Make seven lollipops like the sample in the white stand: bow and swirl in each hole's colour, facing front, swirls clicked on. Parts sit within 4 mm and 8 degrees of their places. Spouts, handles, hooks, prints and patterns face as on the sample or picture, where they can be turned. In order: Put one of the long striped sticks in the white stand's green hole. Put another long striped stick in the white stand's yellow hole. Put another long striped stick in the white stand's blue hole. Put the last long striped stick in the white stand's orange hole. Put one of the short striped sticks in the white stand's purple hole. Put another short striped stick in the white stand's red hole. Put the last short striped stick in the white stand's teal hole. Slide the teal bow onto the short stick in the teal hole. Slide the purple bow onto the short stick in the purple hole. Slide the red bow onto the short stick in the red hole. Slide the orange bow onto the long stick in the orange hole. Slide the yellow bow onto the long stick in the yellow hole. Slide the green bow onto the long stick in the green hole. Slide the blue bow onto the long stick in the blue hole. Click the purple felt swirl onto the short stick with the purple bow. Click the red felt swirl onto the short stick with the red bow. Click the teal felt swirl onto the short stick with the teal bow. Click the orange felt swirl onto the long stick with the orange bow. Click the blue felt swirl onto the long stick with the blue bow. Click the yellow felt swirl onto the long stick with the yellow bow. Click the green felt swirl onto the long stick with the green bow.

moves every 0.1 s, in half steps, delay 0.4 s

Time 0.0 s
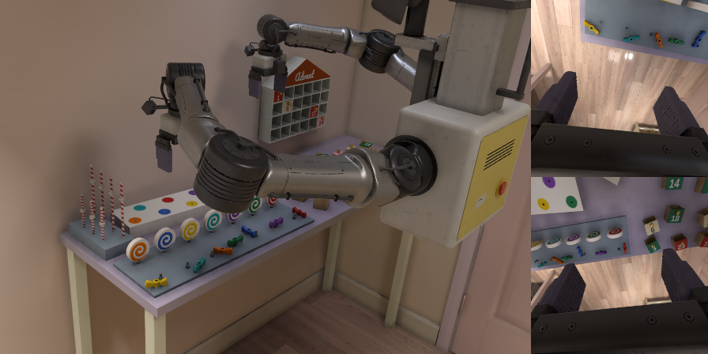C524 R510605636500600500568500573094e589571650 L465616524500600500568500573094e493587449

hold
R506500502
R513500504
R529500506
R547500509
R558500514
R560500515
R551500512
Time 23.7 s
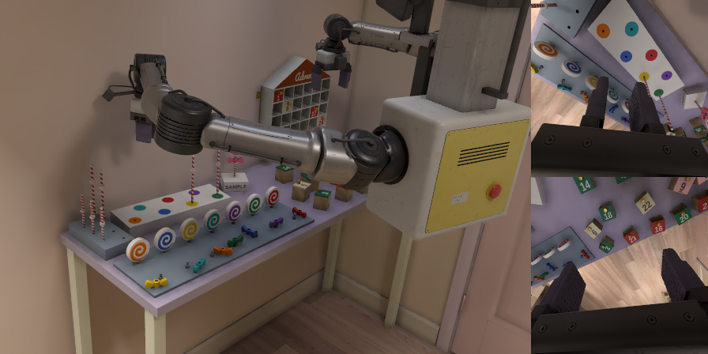C524 R558605665500600500587500550094e639570663 L429626579495600499528502596028e466588506

L445534466500536500500
L457540474498532499500
L475542485500524500500
L490534493500514500500
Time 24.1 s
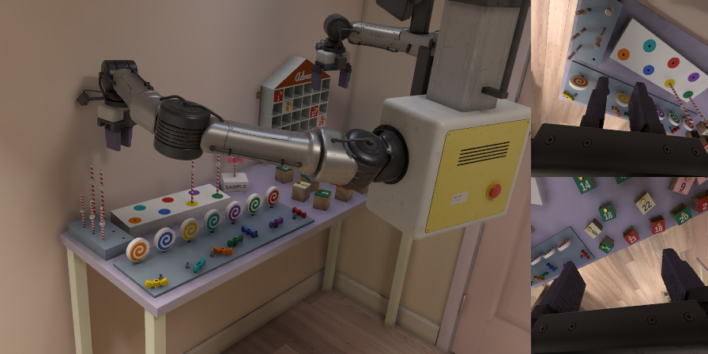C524 R558605665500600500587500550094e639570663 L414630570496600500553502585028e466590505

L497520497
L500508500
hold
hold
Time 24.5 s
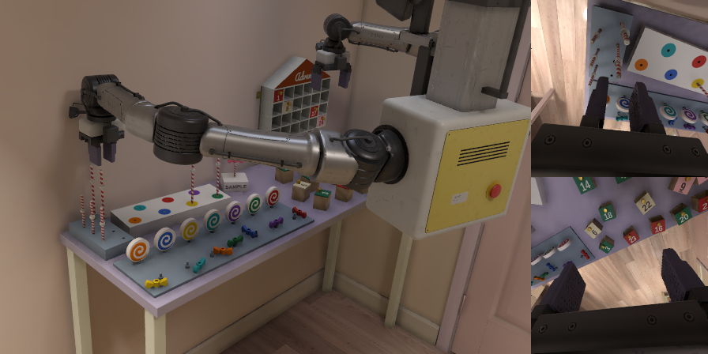C524 R558605665500600500587500550094e639570663 L408638565496600501567502574028e466593506

hold
L500510500
L500524500
L501544498e501506498
L501554498
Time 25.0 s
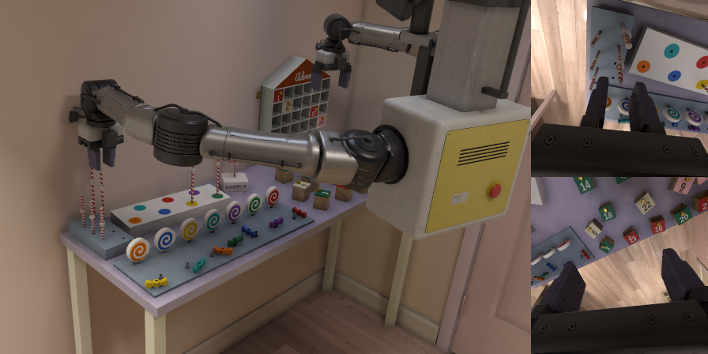C524 R558605665500600500587500550094e639570663 L408639565496600500567502574028e466594505

L501546498
L501530498
L500516500
hold
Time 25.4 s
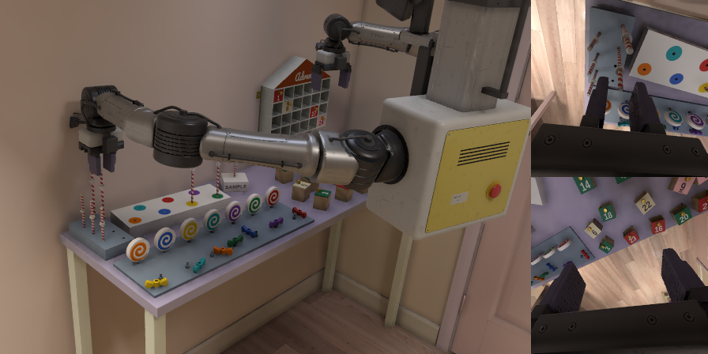C524 R558605665500600500587500550094e639570663 L408646565496600500567502574028e465595505

hold
L500498500500502500478
hold
hold
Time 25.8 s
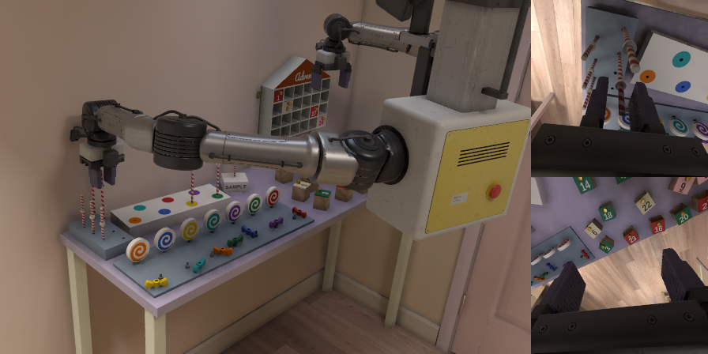C524 R558605665500600500587500550094e639570663 L408652565496600500567502574028e465597505

hold
hold
hold
hold
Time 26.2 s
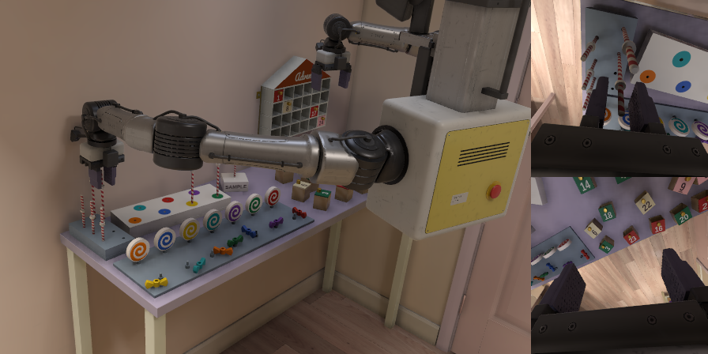C524 R558605665500600500587500550094e639570663 L408652565496600500568502573021e465597505

L500494500
L499486502500500500497
L499472502
L499462502
L499456502499500502506
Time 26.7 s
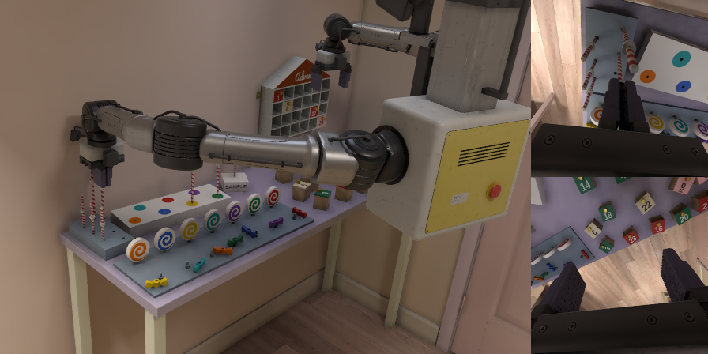C524 R558605665500600500587500550094e639570663 L408652565496600500568502573005e465597505

L501454502500498500500
L505450504500488500500
L509450507500478500500
L520456512500472500500e502482501
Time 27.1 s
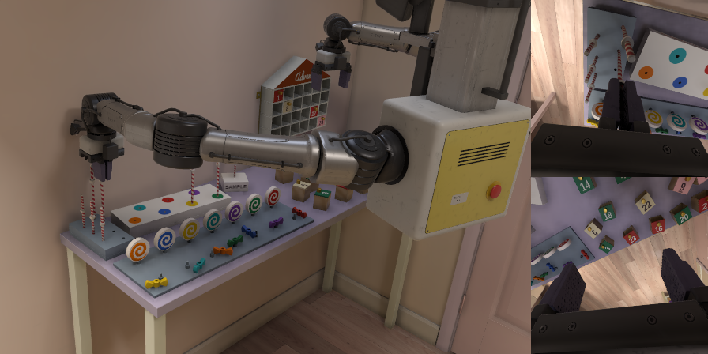C524 R558605665500600500587500550094e639570663 L408645565496600500568502573005e466595505

L531462517500468500500e506480493
L540468519502464501500
L544476522502464501500
L547484525500464500500
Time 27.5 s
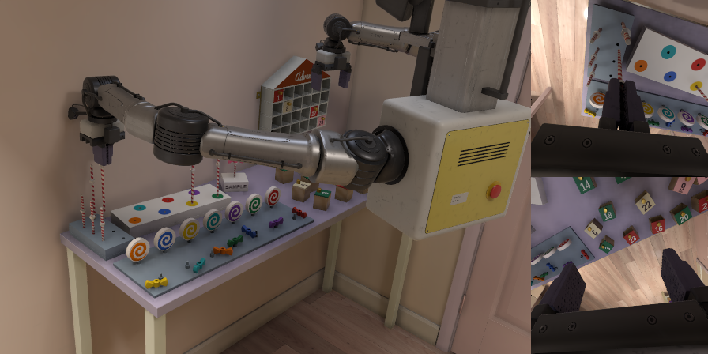C524 R558605665500600500587500550094e639570663 L410634566496600500559503580005e466592505

L552490529500464500500
L554492529502466501500
L554496529502466501500
L555500528500464500500
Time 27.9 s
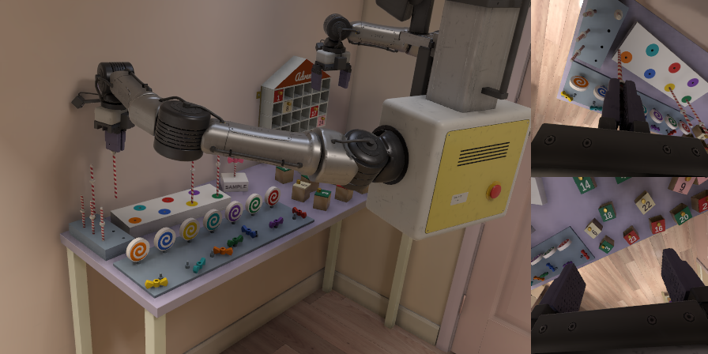C524 R558605665500600500587500550094e639570663 L418628571495600500536502593005e466589504

L553504527500464500500e500492508
L549510526502464501500e500492506
L545516525502464501500e500496508
L542524522502466501500e499500510
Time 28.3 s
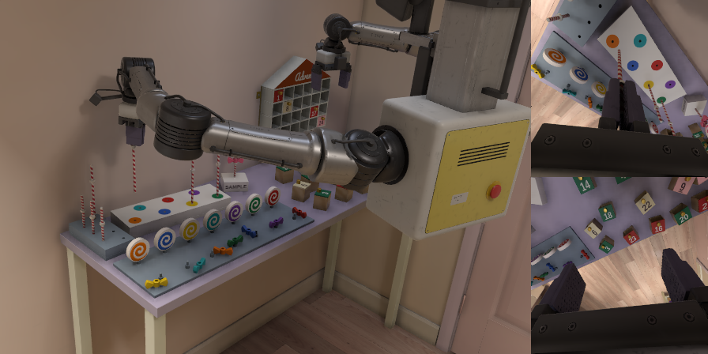C524 R558605665500600500587500550094e639570663 L430627578494600499510502599005e466589505

L536532520502466501500
L525540513501468502500
L515546506501474502500
L505544504500484500500
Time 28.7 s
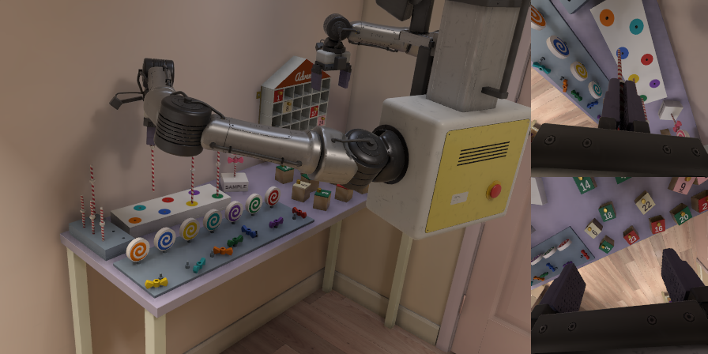C524 R558605665500600500587500550094e639570663 L440630584494600498483501599005e466588507

L502534501
L500522500
L498514499
L498508499
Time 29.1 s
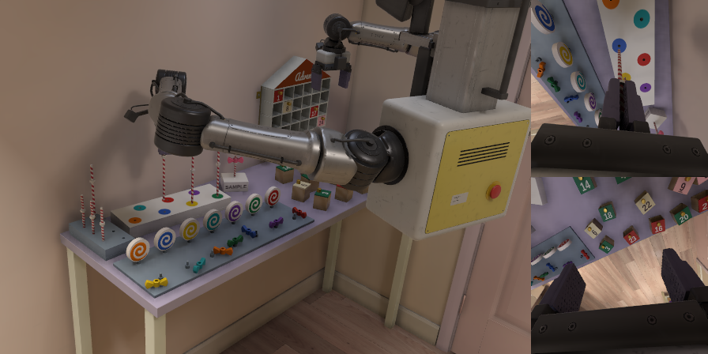C524 R558605665500600500587500550094e639570663 L445639586493600497463500593005e466590508

L500504500
hold
hold
hold
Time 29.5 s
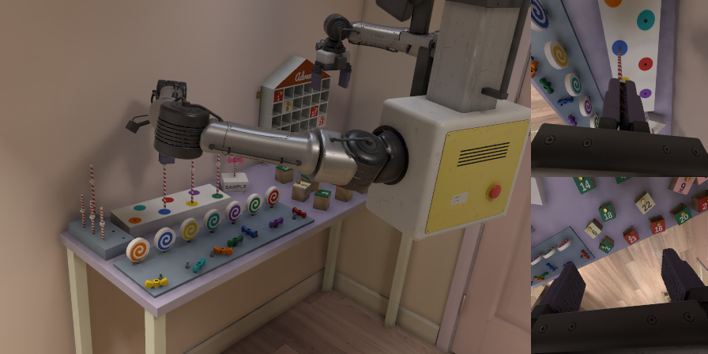C524 R558605665500600500587500550094e639570663 L445643586494600497462500592005e466591508

L499502502
L499506502
L499510502
L500512500
L500516500
L500520500
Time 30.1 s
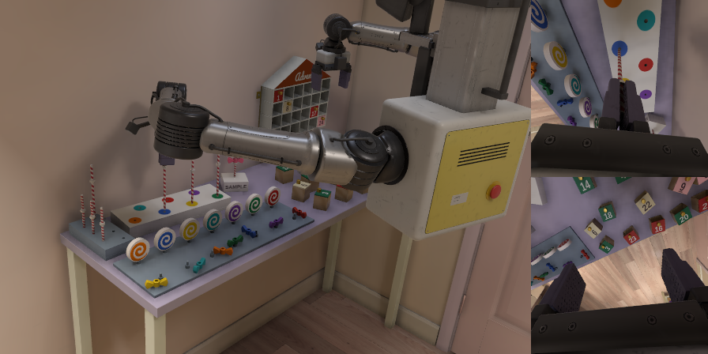C524 R558605665500600500587500550094e639570663 L445644586494600497462500592005e466591508

L500524500502500501500
L501524498
L501518498
L500510500e500498500
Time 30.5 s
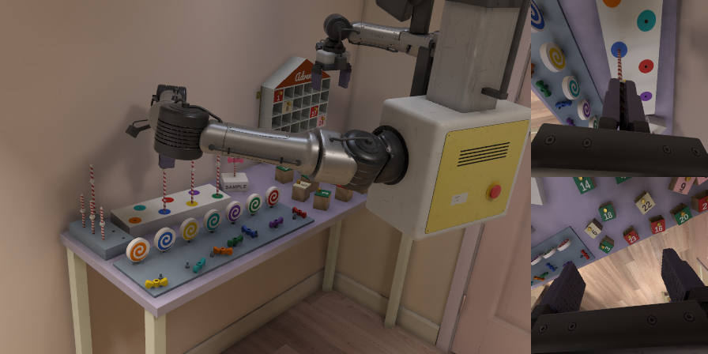C524 R558605665500600500587500550094e639570663 L445647587494600497462500592005e465592509

L500504500e500496500
Le501498498
L500502500
hold
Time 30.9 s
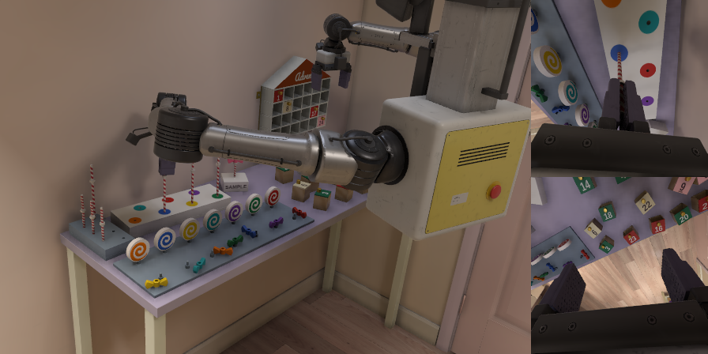C524 R558605665500600500587500550094e639570663 L445651586493600498462500592005e465593508

L499498502500500500523
hold
L500500500
hold
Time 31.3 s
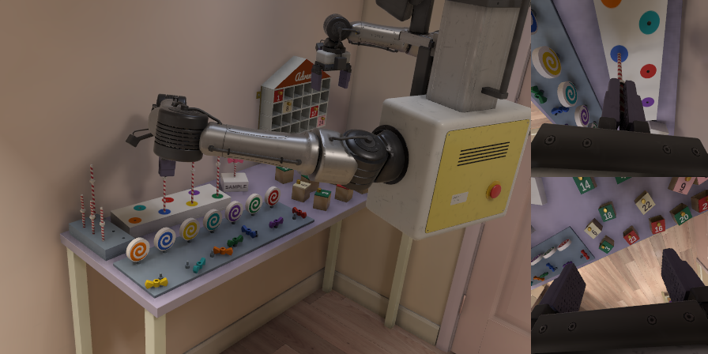C524 R558605665500600500587500550094e639570663 L445652586493600498462500592005e465593508

hold
hold
L500498500
L500486500
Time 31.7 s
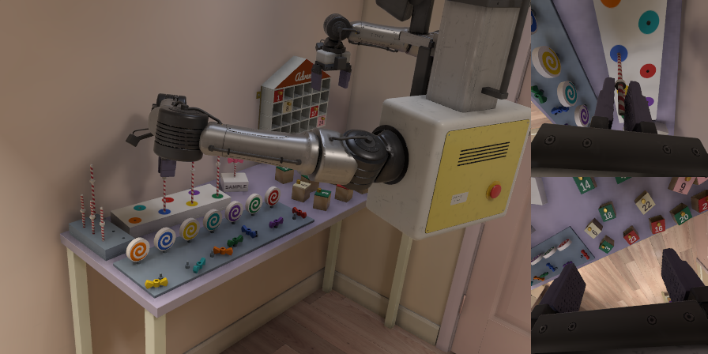C524 R558605665500600500587500550094e639570663 L445652586493600498462500592025e465593509

L500472500
L500456500
L500448500
L500450500
